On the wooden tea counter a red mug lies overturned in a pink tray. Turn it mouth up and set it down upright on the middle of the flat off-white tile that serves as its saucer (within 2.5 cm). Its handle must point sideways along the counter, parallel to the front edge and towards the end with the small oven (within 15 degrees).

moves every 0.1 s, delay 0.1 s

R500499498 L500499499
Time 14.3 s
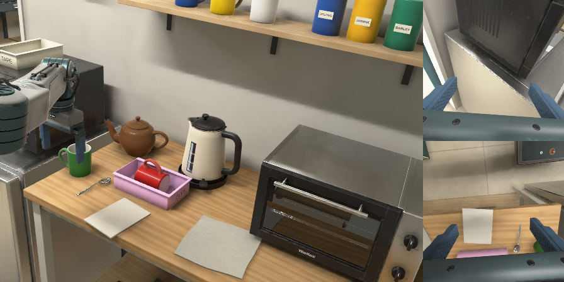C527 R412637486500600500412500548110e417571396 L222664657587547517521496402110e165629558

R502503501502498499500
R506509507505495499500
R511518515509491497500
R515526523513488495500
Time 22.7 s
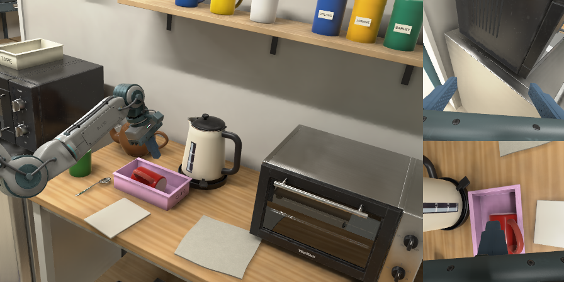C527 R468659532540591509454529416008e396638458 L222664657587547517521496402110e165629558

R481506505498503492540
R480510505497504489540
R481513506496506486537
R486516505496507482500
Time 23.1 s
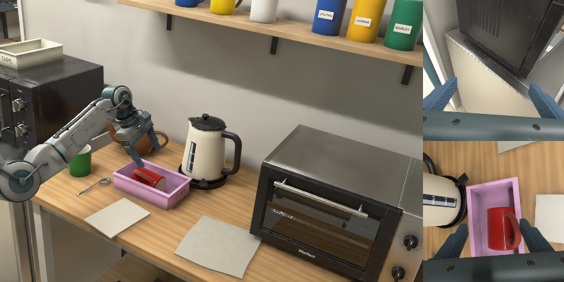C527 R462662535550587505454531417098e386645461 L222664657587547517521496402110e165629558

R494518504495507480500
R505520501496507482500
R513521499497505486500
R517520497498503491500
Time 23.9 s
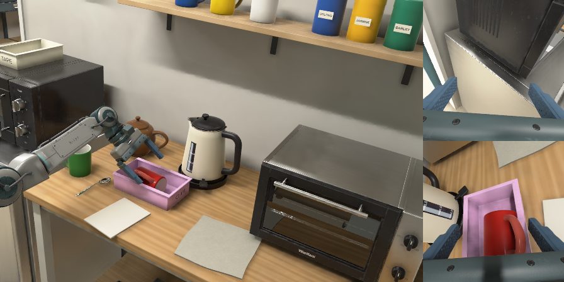C527 R465674536571570493454537419105e376651466 L222664657587547517521496402110e165629558

R502501499
hold
R500500498500500500460
R500499498500500500460
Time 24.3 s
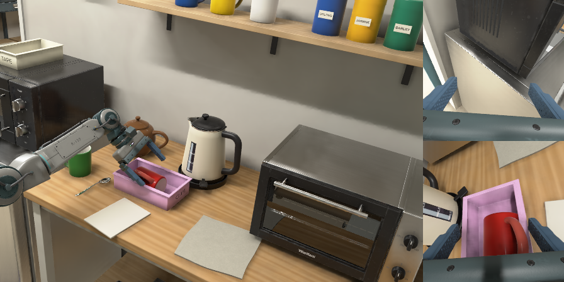C527 R466675536571570493454537419105e377651466 L222664657587547517521496402110e165629558

R500499498500500500460
R500499499500500500460
R500499499501500500460
R500499499501500500460
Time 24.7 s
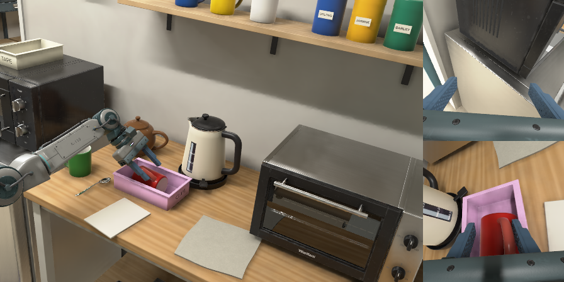C527 R466675536571570493455537419035e377651466 L222664657587547517521496402110e165629558

R500499499500500500465
hold
hold
hold
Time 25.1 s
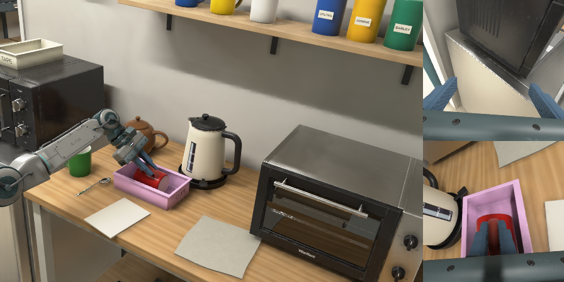C527 R466675536571570493455537419014e377651466 L222664657587547517521496402110e165629558

R501492498502500502500
R503485497504499505500
R505477495508498510500
R506473493511496514500
R506470491513495517500 L500498498
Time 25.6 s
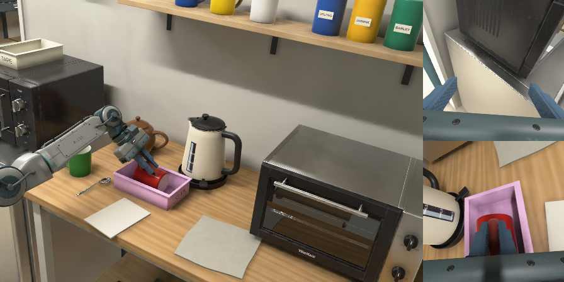C527 R467671535566575497453538421014e383648462 L222664657587547517521496402110e165629558

R506470489513494518500
R504471487513494518500
R502474483512494519500
R499477480512493519500
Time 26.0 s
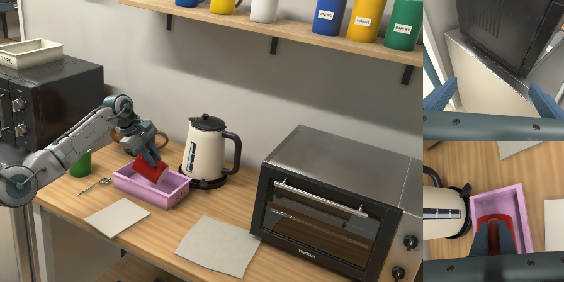C527 R469662532549586514450540423014e395640451 L222664657587547517521496402110e165629558

R497481476511493520500
R494486473510492520500
R493490471509492520500
R491495470508492521500
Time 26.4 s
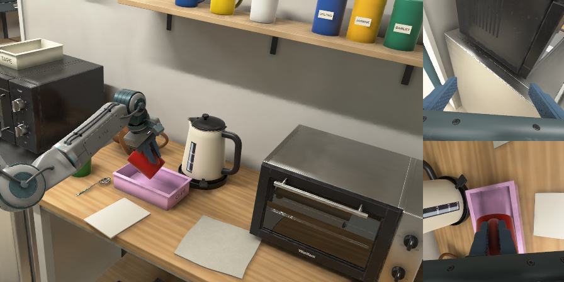C527 R468657525530592527448539424014e402633439 L222664657587547517521496402110e165629558

R491499469507492521500
R490503469506492522500
R489507470505492522500
R489510471504492522500
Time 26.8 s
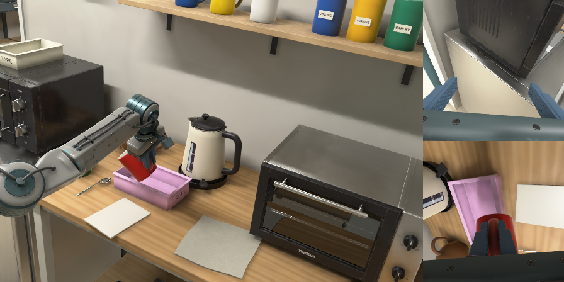C527 R464657514501593537446532422014e408622423 L222664657587547517521496402110e165629558

R488514471503492522500
R489517472502493522500
R488520474501493522500
R488524476500494522500
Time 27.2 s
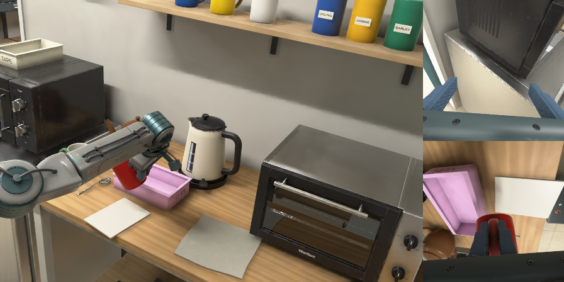C527 R461662506477589540447523419014e409620420 L223664657587547517521496402110e165629558

R489528479500494522500
R490532483500495523500
R491535487500495523500
R493535491500496520500
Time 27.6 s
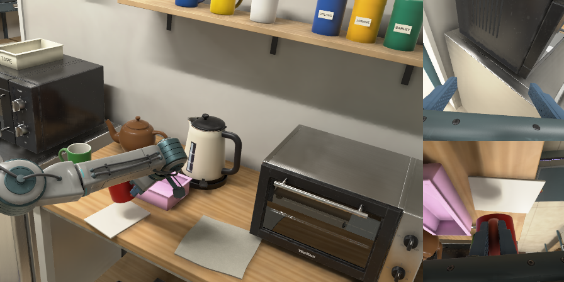C527 R457673499449577538449508415014e408624431 L223664657586547517521496402110e165629558

R494532495499496516500
R494525498499498510500
R495517499
hold
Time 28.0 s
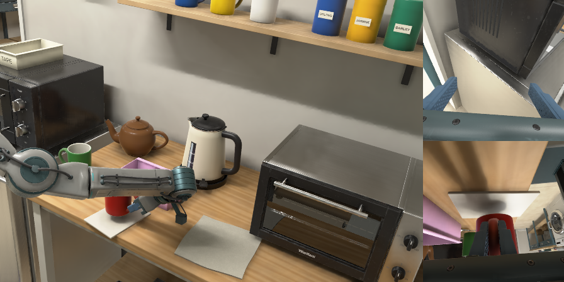C527 R455684497435567536451500413014e409624445 L223664657586547517521496402110e165629558

R498502498
hold
R499498499
hold
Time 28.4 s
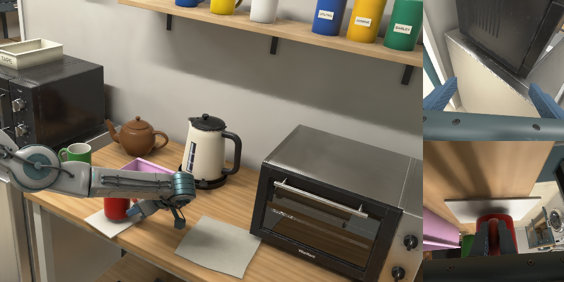C527 R455686497435567536451499413014e409624446 L222664657586547517521496402110e165629558

R499497500501499501500
hold
hold
hold
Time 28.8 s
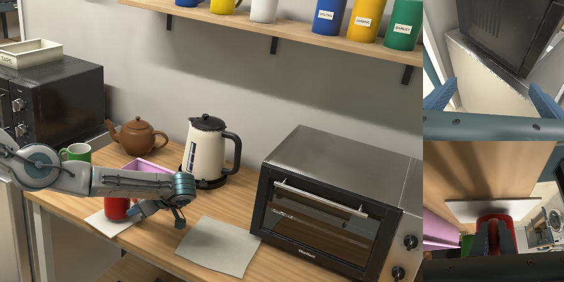C527 R455686497435567535452499412014e410623447 L223664657586547517521496402110e165629558

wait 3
R498497499
hold
R498496499
hold
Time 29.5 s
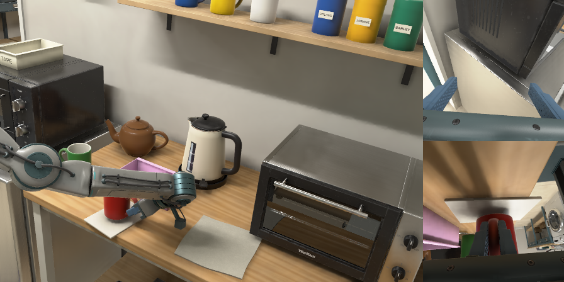C527 R455686497435567535452499412014e409624446 L223664657586547517521496402110e165629558

R498497499
hold
hold
R499498499
R499501499
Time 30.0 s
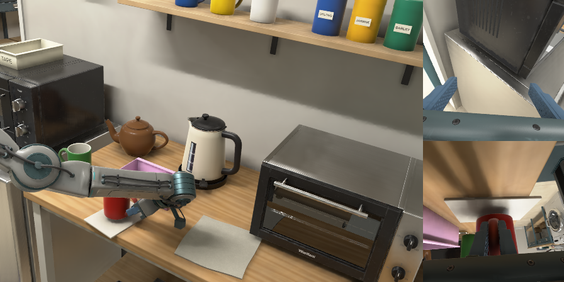C527 R455686497435567535452499412014e409624446 L223664657586547517521496402110e165629558

R499503499
R498504499
R498504499
R498505499
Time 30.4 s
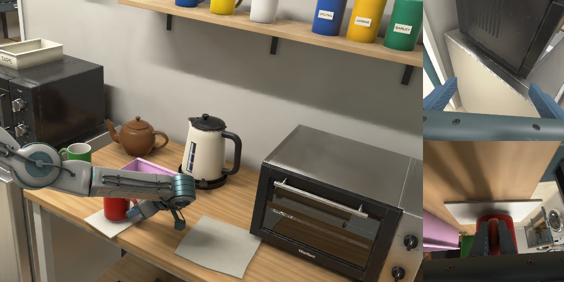C527 R455688497435567535452499412014e409624448 L223664657586547517521496402110e165629558

R499505499
R499505499
R499497499
hold
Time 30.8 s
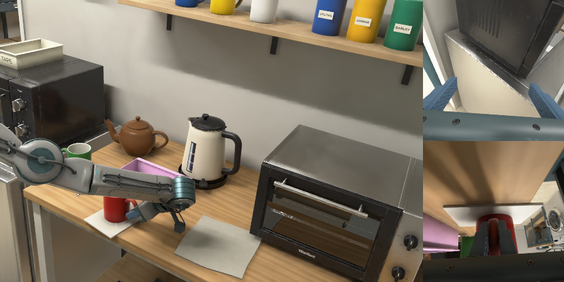C527 R455689497434566536452500412014e410622450 L222664657587547517521496402110e165629558

hold
hold
hold
hold
R498498500500500500530
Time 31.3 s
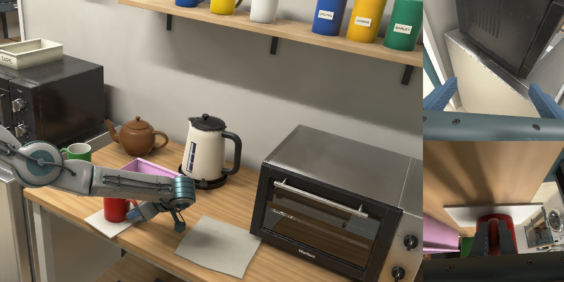C527 R455689497435567535452499412014e410623449 L223664657586547517521496402110e165629558

hold
hold
hold
hold
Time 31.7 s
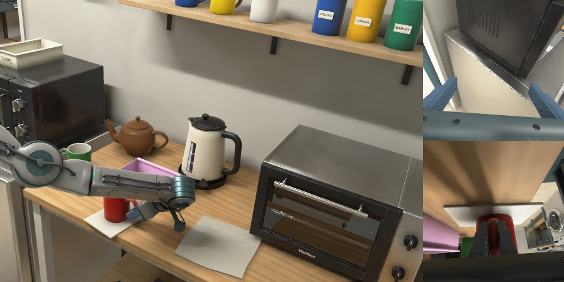C527 R455689497435567535452499412030e410623449 L222664657586547517521496402110e165629558

hold
R500498498500501500511
R504494496
R510487493500501499522
